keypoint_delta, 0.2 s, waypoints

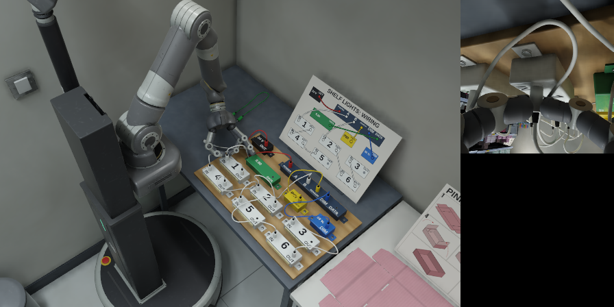R -16 1307 1091, 19 68 -71, 96 1 26, 6, tips 0 -16 159, 30 95 176, 0 13 161, -30 95 177. Base. Camera 2187, 0 76 64, 100 0 0

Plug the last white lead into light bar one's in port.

R501503499505500501495500499t500517489i500500500m500474482r500500500 B500500500
